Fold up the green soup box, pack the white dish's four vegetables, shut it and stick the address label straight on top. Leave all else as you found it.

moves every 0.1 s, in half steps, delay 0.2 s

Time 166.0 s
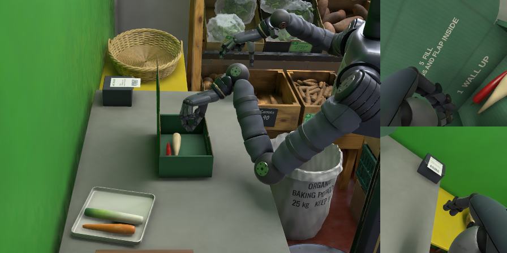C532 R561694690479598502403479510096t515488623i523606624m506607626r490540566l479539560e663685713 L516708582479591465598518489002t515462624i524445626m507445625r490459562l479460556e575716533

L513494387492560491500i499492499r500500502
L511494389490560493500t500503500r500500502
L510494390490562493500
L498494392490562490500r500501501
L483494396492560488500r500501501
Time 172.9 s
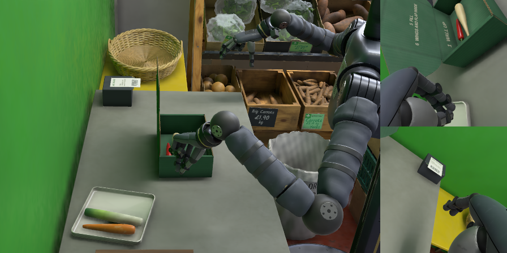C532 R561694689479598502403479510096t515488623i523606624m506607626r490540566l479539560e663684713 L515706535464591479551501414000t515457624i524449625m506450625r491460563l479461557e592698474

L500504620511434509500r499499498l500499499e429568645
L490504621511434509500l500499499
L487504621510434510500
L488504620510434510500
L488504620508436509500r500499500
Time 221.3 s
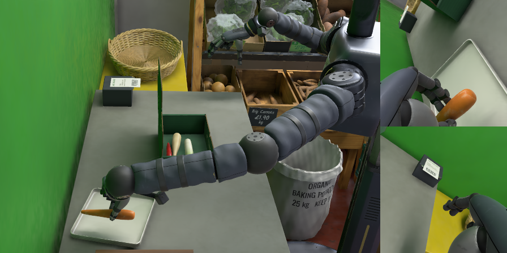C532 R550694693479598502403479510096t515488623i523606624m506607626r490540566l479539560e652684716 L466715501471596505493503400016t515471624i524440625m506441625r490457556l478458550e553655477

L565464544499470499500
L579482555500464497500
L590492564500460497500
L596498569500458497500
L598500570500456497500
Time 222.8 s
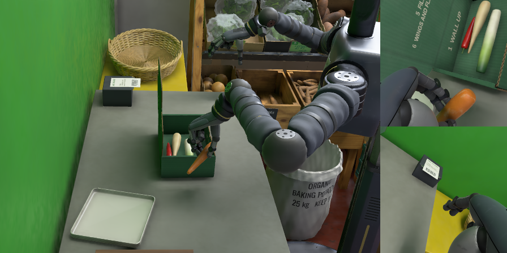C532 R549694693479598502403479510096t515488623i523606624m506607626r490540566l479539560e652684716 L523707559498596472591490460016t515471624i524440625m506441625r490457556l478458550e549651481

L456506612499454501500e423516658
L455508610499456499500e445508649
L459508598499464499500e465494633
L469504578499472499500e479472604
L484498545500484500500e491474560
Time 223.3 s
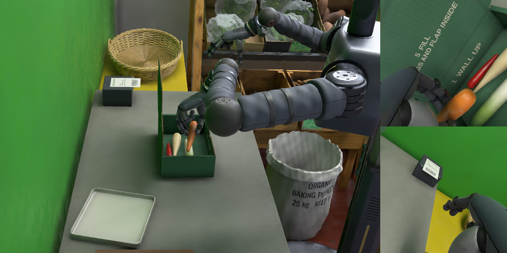C532 R550694693479598502403479510096t515488623i523606624m506607626r490540566l479539560e652685716 L514708586506596471600493497016t515471624i524440625m506441625r490457556l478458550e529653521

hold
L499498499t501491498
Lt501493498i499505498m500504498
L500500500500500500500l500500501
L501500501i499505499
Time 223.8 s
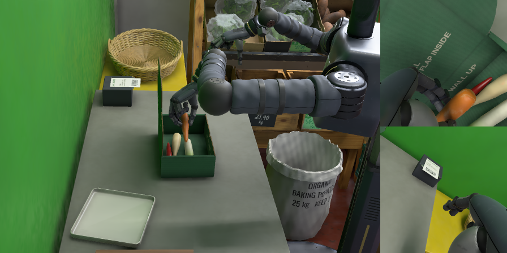C532 R550694693479598502403479510096t515488623i523606624m506607626r490540566l479539560e652685717 L511708594509595472599493507016t515471624i524440625m506441625r490457556l478458550e528650529

Lt501491498i499504499m500503499
hold
hold
hold
hold
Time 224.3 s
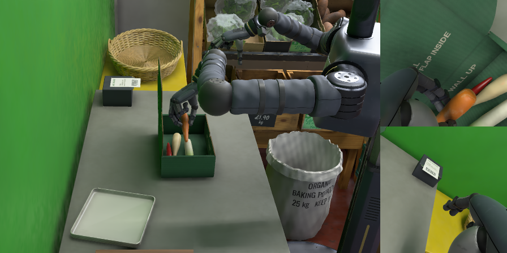C532 R550694693479598502403479510096t515488623i523606624m506607626r490540566l479539560e652685717 L511709594509595471599493507016t515471624i523440625m506441625r490457556l478458551e528650529

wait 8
Lt500492498
hold
hold
hold
hold
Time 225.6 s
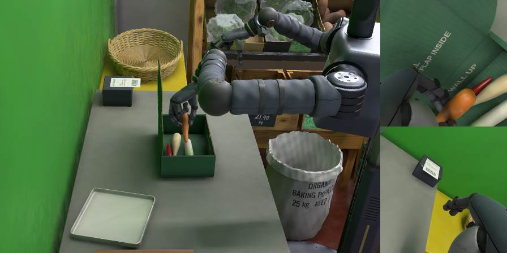C532 R550694693479598502403479510096t515488623i523606624m506607626r490540566l479539560e652685717 L511709594509595471599493507016t515471624i523440625m506441625r490457556l478458551e528650529

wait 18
Lm500504498
hold
hold
hold
hold
hold
hold
hold
hold
hold
hold
hold
hold
L500520500
L501542501
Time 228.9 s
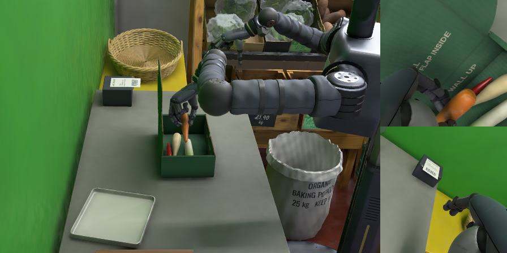C532 R550694693479598502403479510096t515488623i523606624m506607626r490540566l479539560e652685717 L511709594509595471599493507016t515471624i523440625m507441625r490457556l478458551e528650529

L503560500
L501568501
L500564500e503528506
L500554500
L500540500m499505498
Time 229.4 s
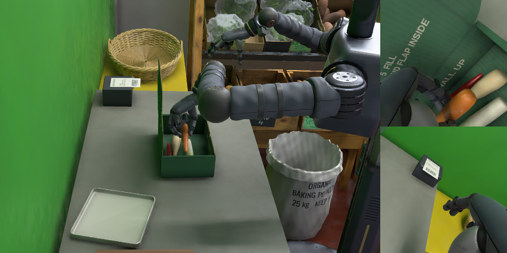C532 R550694693479598502403479510096t515488623i523606624m506607626r490540566l479539560e652685717 L511722594509595471599492507016t515471624i523440625m507441625r490457556l478458551e529658531

L503530500t501493499i500504499
L500514500
Lm500504498
Lt501491498
hold
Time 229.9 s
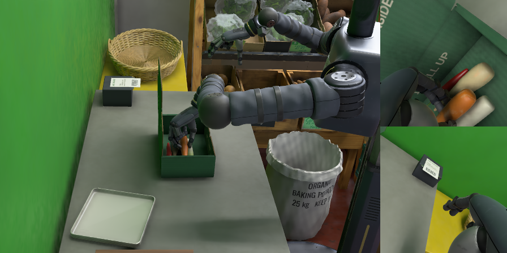C532 R550694693479598502403479510096t515488623i523606624m506607626r490540566l479539560e652685716 L511730594509595471599493507016t514472624i524440625m506441625r490457556l478458551e529661532

Lt501492498
hold
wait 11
Lt501496499i500502499m500502499
Lt500501500i500501500m500501500
Lt500502500i500498500m500498500
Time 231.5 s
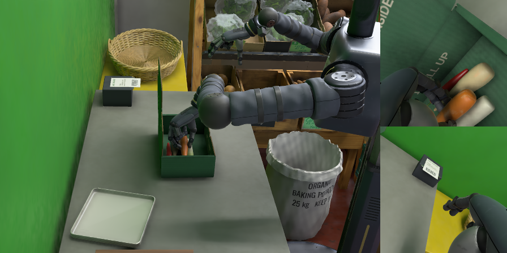C532 R550694693479598502403479510096t515488623i523606624m506607626r490540566l479539560e652685716 L511730594509595471599493507016t514472624i524440625m506441625r490457556l478458551e529661531

Lt500502500i500497500m500497500
Lt500503500i500496500m500496500
Lt500507500i500489500m500490500r500501502l500500501
Lr500502505l500500503
Lt501502500i500494500r500501504l500501504
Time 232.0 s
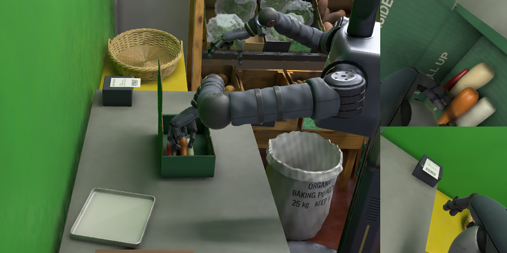C532 R550694693479598502403479510096t515488623i523606624m506607626r490540566l479539560e652685716 L511730594509595471599493507031t514478624i524432626m506433625r490457557l478458552e529661531

Lt501499500i500498500r500503504l501502506
Lr500502504
Ll501501503
Lt500499500r500500502
L501486499501500501500r500500502l500500501
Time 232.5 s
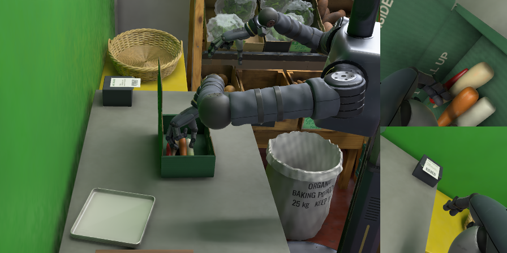C532 R550694693479598502403479510096t515488623i523606624m506607626r490540566l479539560e652685716 L511730594509595471599493507034t515478624i524429625m506429625r490460563l478460558e529661532

L501462499501500504500r500500502
L507440493508502514500
L520430484519502532500e500468456
L525422480527504546500e503470451
L525416485531506551500e504474458
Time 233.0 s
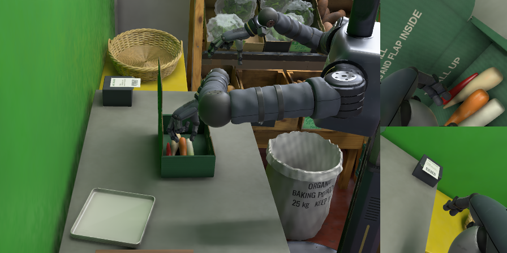C532 R550694693479598502403479510096t515488623i523606624m506607626r490540566l479539560e652685716 L512719593497598478600505506034t515478624i524428625m506429625r490460565l478460559e529656526

L514408503525508545500e501468477
L498402527516510535500e497458506
L486400546508510523500e496454525
L479402557502512517500e496450531
L475404558499512514500e499446534
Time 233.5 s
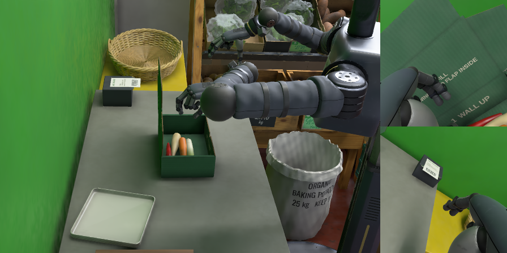C532 R550694693479598502403479510096t515488623i523606624m506607626r490540566l479539560e652685716 L513694597461592500592539503034t515478624i524428625m506429625r490460565l478460559e529647523

L475404558501510513500e501446537
L474404560501510513500e503448533
L474404560501512513500e506452533
L475404558501512513500e507456531
L475404558502512514500e509456527
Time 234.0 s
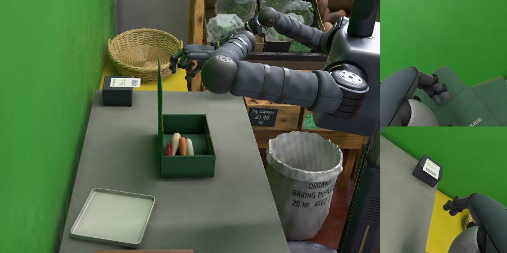C532 R550694693479598502403479510096t515488623i523606624m506607626r490540566l479539560e652685716 L505665616449586505586551492034t515478624i524428625m506429625r490460565l478460559e530632532

L478414553501510513500e510462529
L481430542501508510500e509470524
L488454528501506507500
L494480511
hold
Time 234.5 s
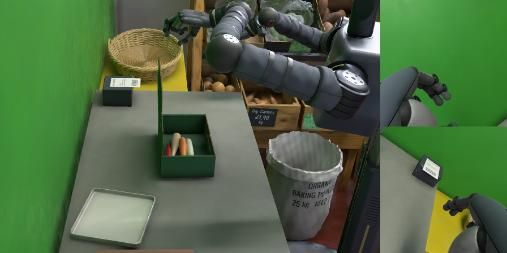C532 R550694693479598502403479510096t515488623i523606624m506607626r490540566l479539560e652685716 L500646627442581509580558486034t515478624i524428625m506429625r490460565l478460559e532623539

L500500497
hold
hold
B498500507
B492500522
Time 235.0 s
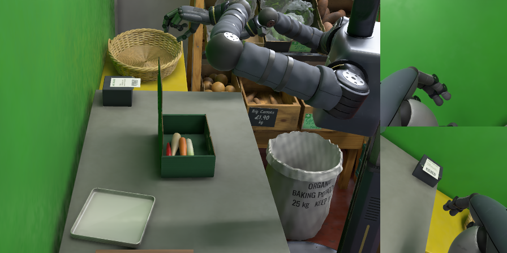C532 R550694693479598502403479510096t515488623i523606624m506607626r490540566l479539560e652685716 L500646627442581510580559487034t515478624i524428625m506429625r490460565l478460559e532623539

R500498497 B484499541
R502496493 L503498492 B479499555
R503496492 B477499559
L503498494 B478499555
B483499545
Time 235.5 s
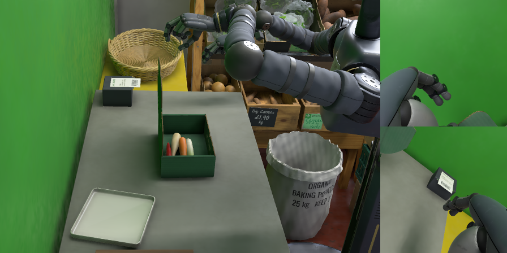C532 R543694675479598499402479495096t515488623i523606624m506607626r490540566l479539560e640685714 L503646602441581501581559499034t515478624i524428625m506429625r490460565l478460559e548623521

B490500528
R497502506 L495502507
R498502504 L495502507
hold
hold
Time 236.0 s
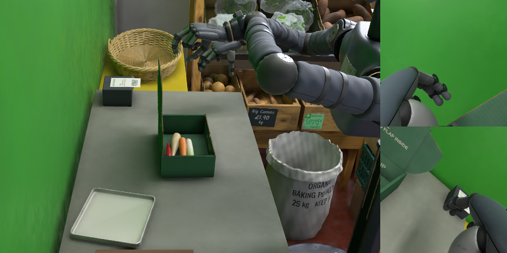C532 R539694664479598497403479486096t515488623i523606624m506607626r490540566l479539560e633685712 L507646589442581496581559506034t515478624i524428625m506429625r490460565l478460559e559623511

R501498499
hold
hold
hold
hold
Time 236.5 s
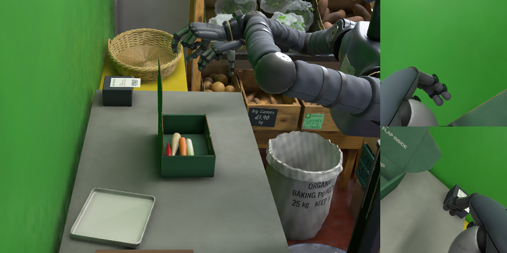C532 R540694664479598497403479486096t515488623i523606624m506607626r490540566l479539560e633685712 L507646589442581496581559506034t515478624i524428625m506429625r490460565l478460559e559623511

hold
hold
hold
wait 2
Le491528503
L501500501e480572505
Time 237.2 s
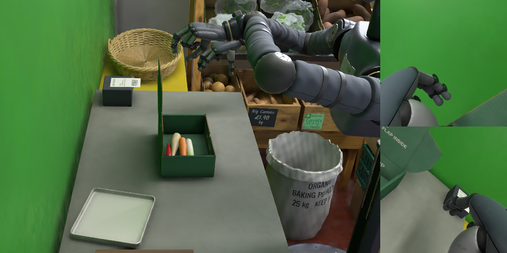C532 R539694664479598497403479486096t515488623i523606624m506607626r490540566l479539560e633685712 L507646589441581496581559506034t515478624i524428625m506429625r490460565l478460559e559623511

Le478594512
Le482602519
L499500499e486600526
Le495598532
Le500594538
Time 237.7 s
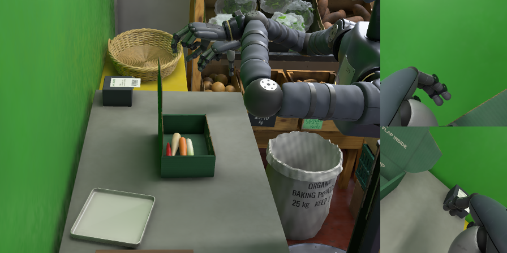C532 R539694664479598497403479486096t515488623i523606624m506607626r490540566l479539560e633685712 L507646589442581496581558506034t515478624i524428625m506429625r490460565l478460559e554646515

Le507592548
Le513590556
Le519584559
Le524578565
Le531572572
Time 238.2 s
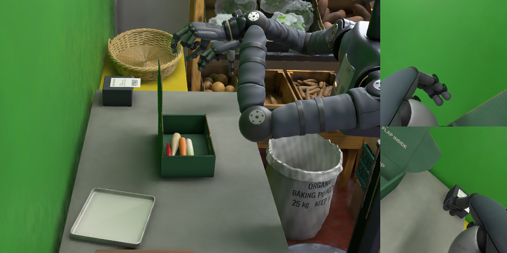C532 R539694664479598497403479486096t515488623i523606624m506607626r490540566l479539560e633685712 L507646589442581496581558506034t515478624i524428625m506429625r490460565l478460559e557671529

Le537566575
Le544558579
Le549552583
Le553542584
Le536524557
